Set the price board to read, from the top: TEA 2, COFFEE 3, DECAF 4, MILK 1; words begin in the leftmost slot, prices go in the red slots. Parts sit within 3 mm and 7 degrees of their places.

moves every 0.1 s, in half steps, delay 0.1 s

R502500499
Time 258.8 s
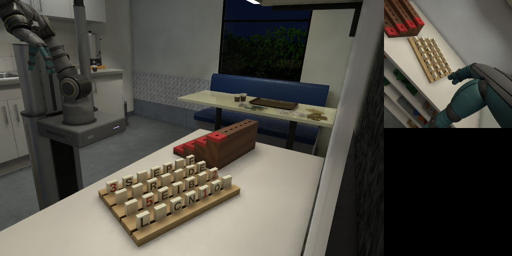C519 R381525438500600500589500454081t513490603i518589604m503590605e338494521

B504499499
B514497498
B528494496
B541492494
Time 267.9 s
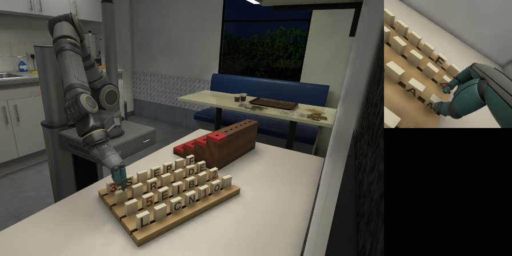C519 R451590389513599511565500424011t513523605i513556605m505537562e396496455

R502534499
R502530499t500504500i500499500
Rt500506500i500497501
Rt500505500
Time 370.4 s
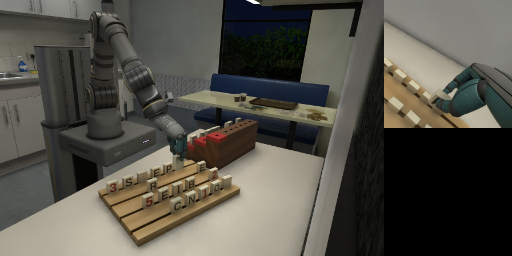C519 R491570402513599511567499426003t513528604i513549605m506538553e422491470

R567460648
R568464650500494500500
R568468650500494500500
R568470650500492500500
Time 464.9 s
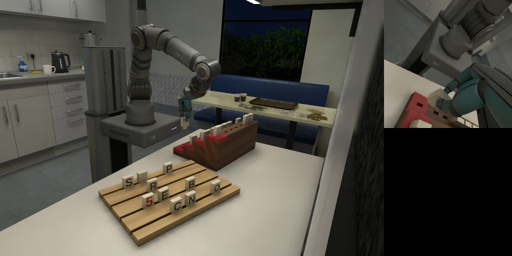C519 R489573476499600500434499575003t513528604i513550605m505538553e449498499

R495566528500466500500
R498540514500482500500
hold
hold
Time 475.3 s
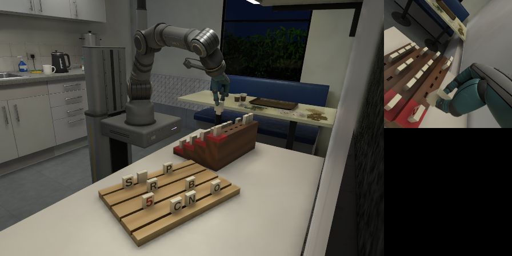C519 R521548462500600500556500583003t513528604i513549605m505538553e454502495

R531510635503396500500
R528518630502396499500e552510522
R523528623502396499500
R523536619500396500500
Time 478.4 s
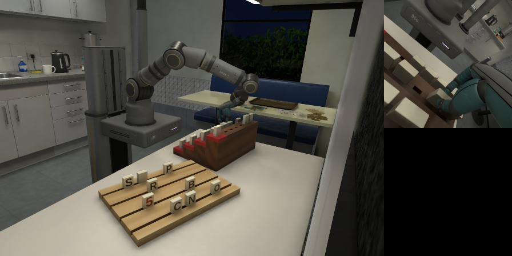C519 R531585510499600499427500568003t513528604i513549605m505538553e479514502

Rt500502500i500499500
Rt500499500i500501500
Rt500498500
Rt500498500i500502500
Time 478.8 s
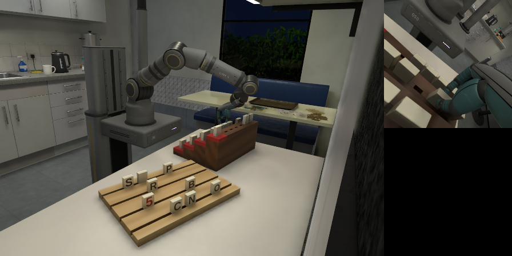C519 R531586510499600499427500568005t513527604i513551605m505538553e479514502

Rt500497500i500502500
Ri500503500
Rm500500502
Ri499502500m500499505
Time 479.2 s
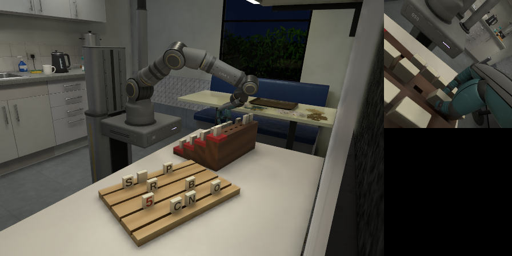C519 R531586510499600499427500568009t512524604i513553605m505538553e479514502

Rt500499500m500499504
R499496498i500501500m500499506
R499486498i500501500
R499472498m500500504
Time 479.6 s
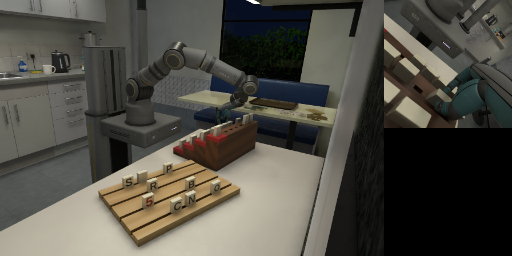C519 R531586510499600499427500568009t512524604i513555605m506536558e478514502

R500454500
R499440496m500500502
R496432481500508500500
R490428458500518500500
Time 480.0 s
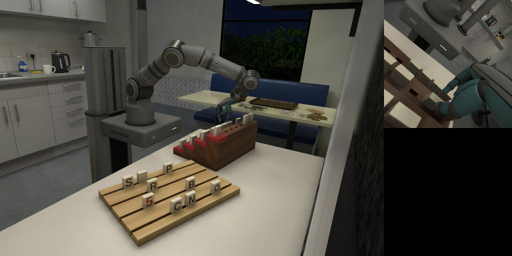C519 R531578510499600499427500568010t512524604i513556605m506536562e477511503

R484432426500536500500
R479440397500552500500
R474450369500572500500
R469458353502588499500
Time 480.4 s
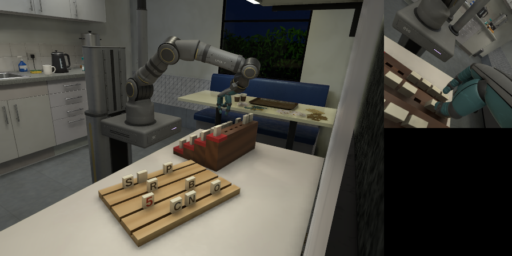C519 R528567497500600499443501582010t512524604i513556605m506536562e471509499

R468466344502598499500
R469474345500604500500
R472480349500604500500
R473486355500606500500
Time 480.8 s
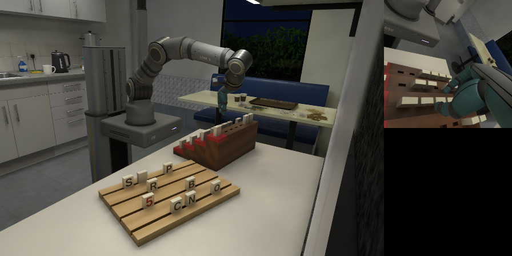C519 R523561472499600500497500600010t512524604i513556605m506536562e464511490

R475492356500606500500
R473500358500606500500
R471510359499604498500
R467518359499604498500
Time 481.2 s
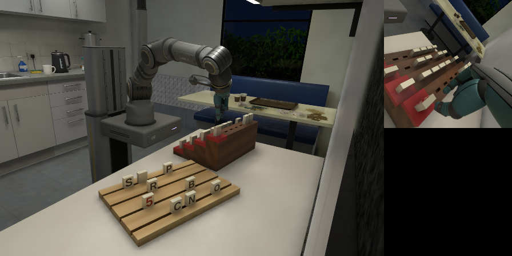C519 R519560447499600501556500583010t512524604i513556605m506536562e458514484

R462530360499606498500
R458542361500606500500
R454556361498606501500
R448564363497604500500
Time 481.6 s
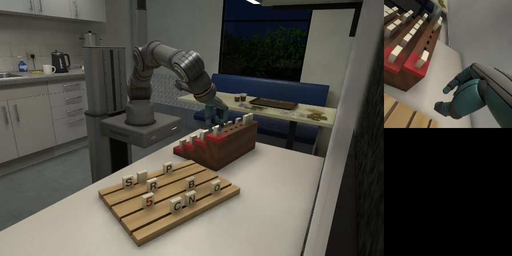C519 R512565424500600501594500535010t512524604i513556605m506536562e452517480

R440570366497606500500
R434572372497606500500
R429572379498604501500
R428568387498598501500
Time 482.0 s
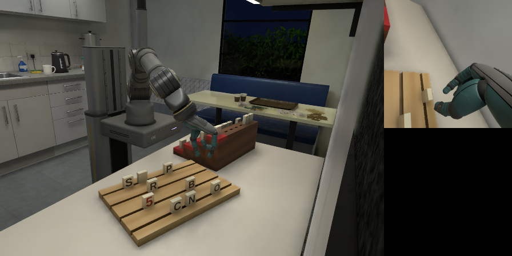C519 R502577401500600501597500474010t512524604i513556605m506536562e449520477

R433562405498584501500
R443554426496570501500
R459542448497550502500
R473530468498534501500
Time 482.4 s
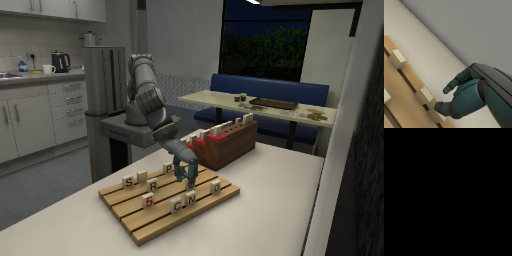C519 R491587385501600501573500432010t512524604i513556605m506536562e450524475

R486514483498518501500
hold
hold
hold
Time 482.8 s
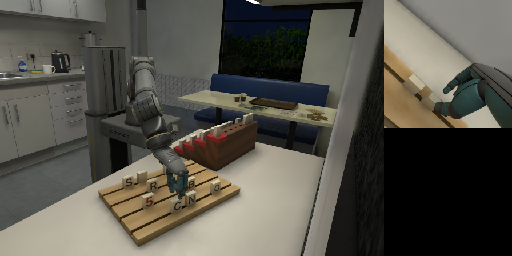C519 R488590382500600500565500424010t512524604i513556605m506536562e451525474

hold
hold
R501500502
R501502502
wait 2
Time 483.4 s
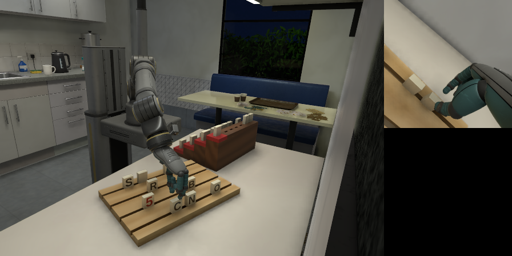C519 R488590382500600500565500424010t512524604i513556605m506536562e451525474

hold
R501514502500502500500
R501528502
R503534500
R502528499t500502500i500497500
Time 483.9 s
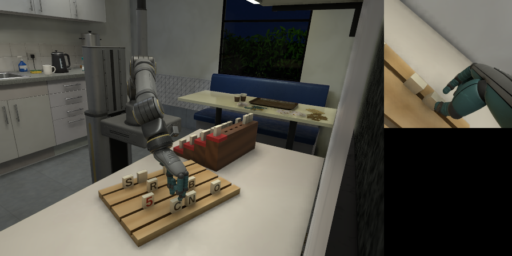C519 R488593382500600500564500423010t512524604i513556605m506536562e451526474

R500516500t500505500i500495500
R500508500
Rt500502500i500498500
Rt501506498i501494498m500500499
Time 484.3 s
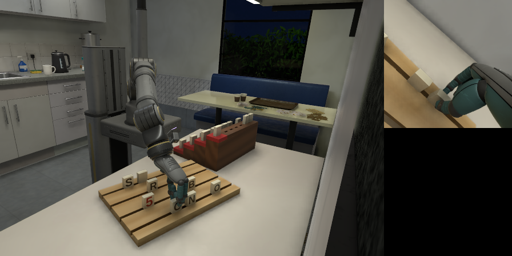C519 R488596382500600500564500423004t513527604i513552605m506536562e451527473

Rt501508498i501491498m500500497
Ri501492498
Rm500500497
Rm500500497
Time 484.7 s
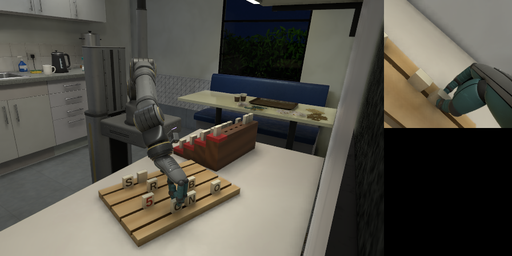C519 R488596382500600500564500423002t513529604i513550605m506536559e451527473

R500496500
R500488500t500505498i501495498m500500497
R500474500t500504499
R500460500i500496499
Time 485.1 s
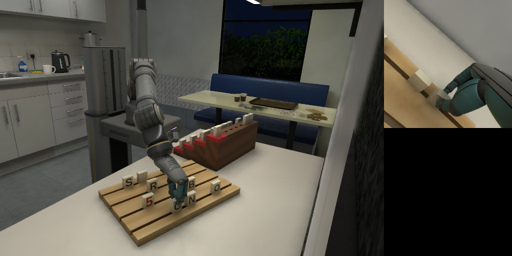C519 R488594382500600500564500423002t513528604i513550605m506537556e451526474

R500442500t501506498i501494498m500501499
R502428503t501508498m500501499
R513420515500490500500i501493498m500501498
R527420532500476500500
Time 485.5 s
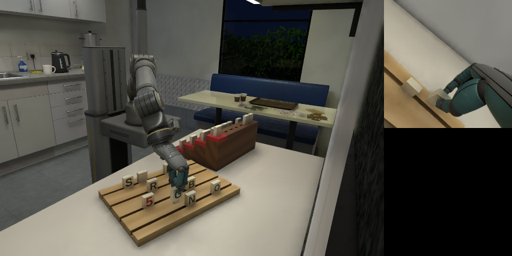C519 R489584383500600500565500424002t513529604i513550605m506538555e451522476

R548422557500454500500
R566424580500438500500
R579426606500420500500t500506498
R586430625502408499500t500505498i501494498
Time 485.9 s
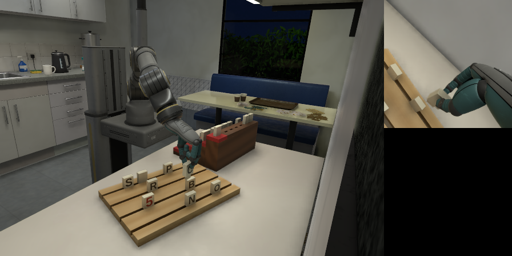C519 R498571395500600499585500448002t513529604i513550605m506538554e450515480

R585432638502400499500t501504499i501495499m500500501
R581436646502398499500t501504499
R573440652502396499500t501506498i501494498m500499502
R565444655503394500500t500505499
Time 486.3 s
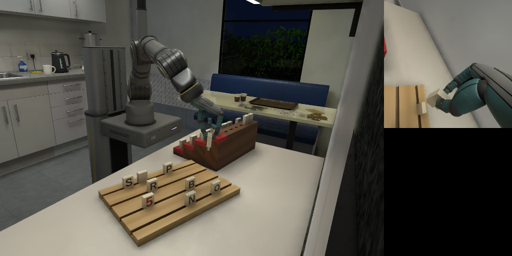C519 R512560418501600499600499503003t513528604i513550606m506537555e451510484

R555452657503394500500t500504499i500496498
R547460657503392500500t500505499
R538472654502392499500t501507498i501495498e531488527
R531482652502392499500t501508498i501493498m500501499
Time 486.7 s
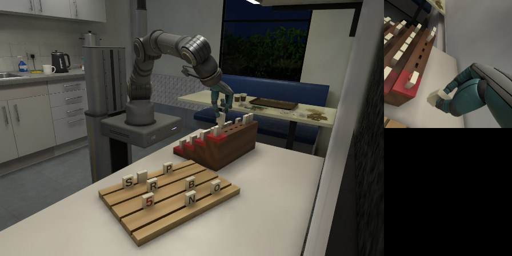C519 R520552444500600500579500561002t513528604i513550605m506537556e454508488

R523492648502392499500m500501498
R517500642501392502500
R512508636501392502500m500500498
R508516629501392502500
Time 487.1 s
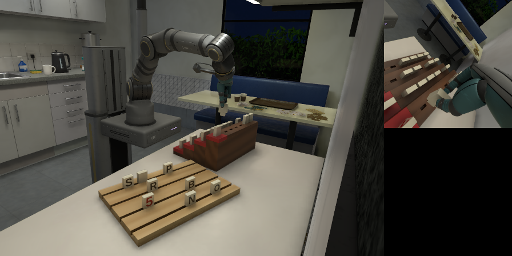C519 R524552469500600500528500596002t513529604i513550605m506538554e460506493

R505524621503392500500
R503528615501394502500t501506498
R502536606501396502500
R502540596501400502500i501494498m500500501
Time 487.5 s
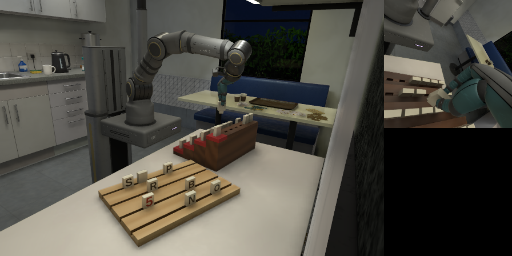C519 R524556489500600500467499594002t513529604i513550605m506538553e466506498

R500550580501414502500
R501556563500428500500
R501560543500450500500t500508498i501493498
R502558528500466500500m500500499
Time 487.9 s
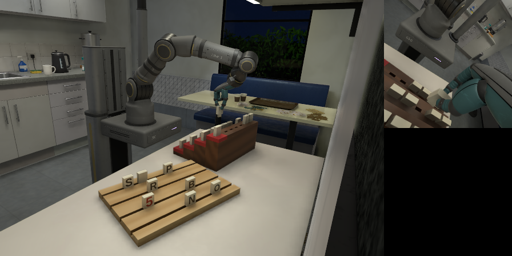C519 R525566501499600500428499570002t513529604i513550605m506538554e471507502

R502550513500482500500
R501538504t501507498i501492498
R498522501
Rt501505498i501494498
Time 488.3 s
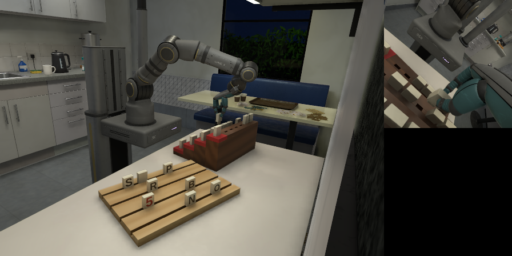C519 R525573503499600500423499564002t513529604i513550605m506537553e473509502

R499502498t501504499i501495499m499500501
Rt501503499i501496499m499500502
Rm500500503
Rt500503499
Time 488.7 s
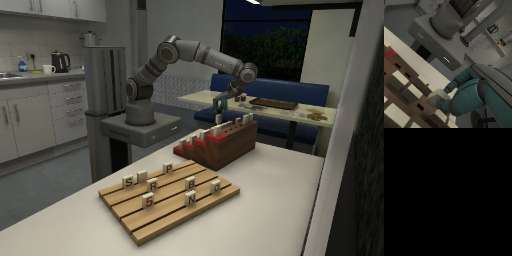C519 R525573503499600500423499564003t513528604i514550606m505537554e473509501

Ri500497499m500499503
R499498498t500502499
Rt500503499
Rt500504499i500496499
R500498497t501507498i501494498
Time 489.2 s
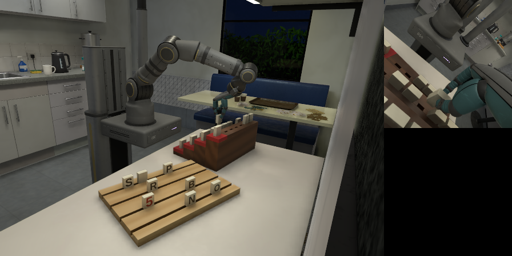C519 R525573503499600500423499564003t513528604i513550605m505536557e473509501

Rt501508498i501493498m500501498
Rm500500498
Rm500500498
R499512498503502500500m500501498
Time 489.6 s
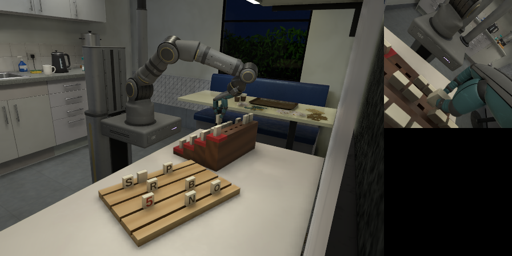C519 R525573502499600500423499564002t513529604i513550605m505537556e473509501

R499534498506506501500t501506499
R498548497507508503500t501505499i501494498
R499546498506506501500t501504499i501495498
R499534498t500503499i500496499m500499501
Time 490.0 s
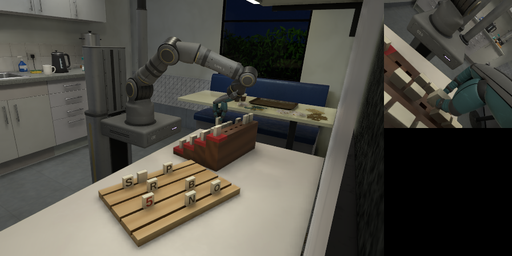C519 R525579502498600503425497566003t513528604i513550605m505538554e474511499

R500522500i500498499m500499502
R499516498t500504499i500497499m500499503
R500512497
R499510498t500505499i501495499
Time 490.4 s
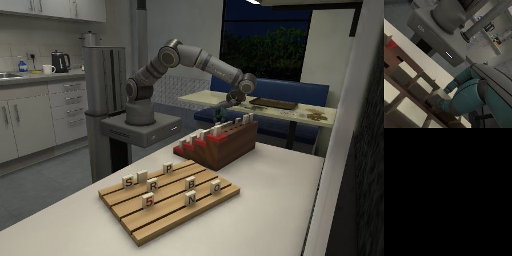C519 R525583502498600504426496567003t513528604i513550605m505537556e475512499

Rt500507498i501493498m500500499
hold
Rt501506498i501494498m500501498
Rt501505499i501495499
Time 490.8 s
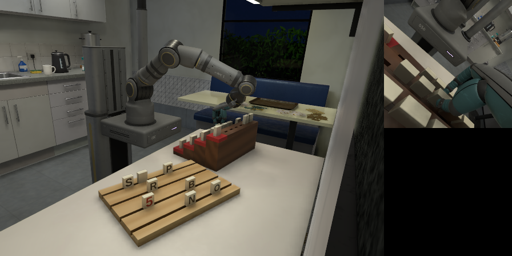C519 R525584502498600504426496567002t513529604i513550605m505537556e475513499

Rt501504499
R500502500i500496499m500500501
R500508500t500503499m500499502
R500510500i500497499
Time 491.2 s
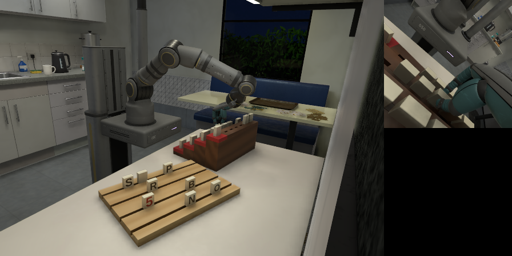C519 R525584502498600504426496567003t513528604i513550606m505537556e475513499

R497508500t500502499i500498499m500499502
R497504500t500501500i500499500m500500501
Ri500499500m500501499
Rt500499500i500501500m500500499
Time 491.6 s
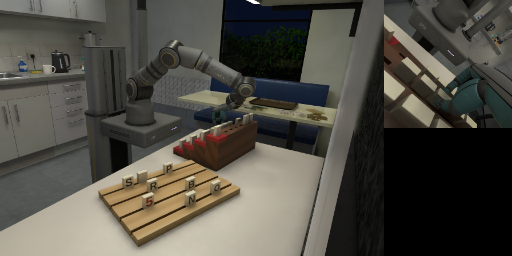C519 R525586502498600504426496567004t513528605i513551606m505537557e475513498

Rt500499500i500501500m500500499
Rt500498500i500502500
Rt500497500i499503500
Rt500496500i499505500
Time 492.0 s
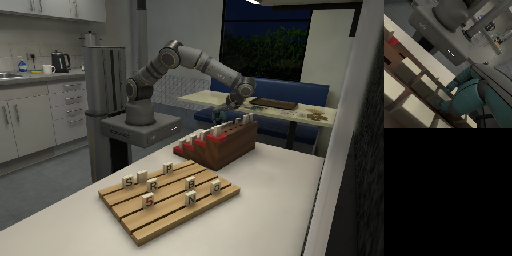C519 R525586503498600504426496567006t513526605i513553606m505537556e475513498

Rt500497500i500503500m500500502
Rm500499503
Rm500499503
R500488500m500499503
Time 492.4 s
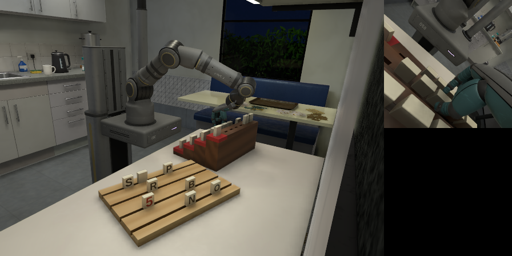C519 R525586503498600504426496567010t512523605i513556606m506536559e475513498

R500468500m500500502
R499442496500506500500m500500502
R502420489500518500500
R508416480502536499500m500501501
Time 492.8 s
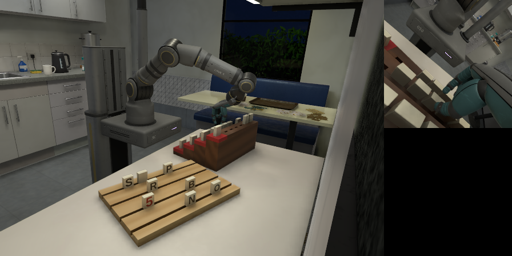C519 R525578502499600504428496569010t512523605i513556606m506536561e473510499

R515426472502556496500m500501501
R523444464502574496500
R534462454501588494500
R544476444501598494500
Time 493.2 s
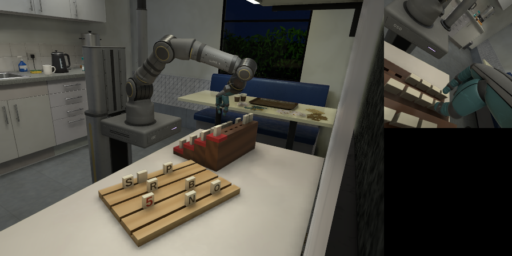C519 R528567497502600504459497591011t512523605i513556606m506536562e469508498

R552488434503602493500
R555496425500604493500
R555504415500604493500
R551510403497604492500
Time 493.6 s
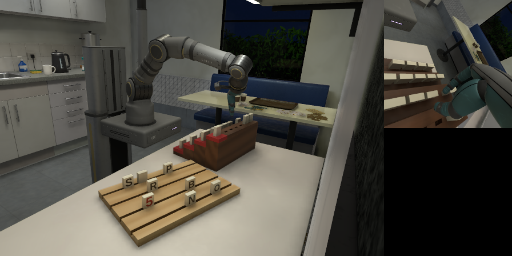C519 R538566485507600501518497598011t512523605i513556606m506537562e465507495

R546514392495604493500
R536520381494604495500
R527524371495604496500
R514528363495604496500
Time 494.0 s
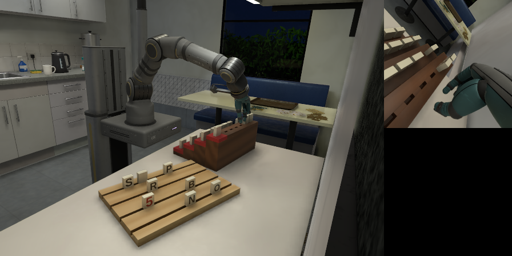C519 R545569466509599494571498571011t512523605i513556606m506537562e462507493

R501528355492604496500
R484532352492604499500
R467534352492604499500
R449536352491604501500
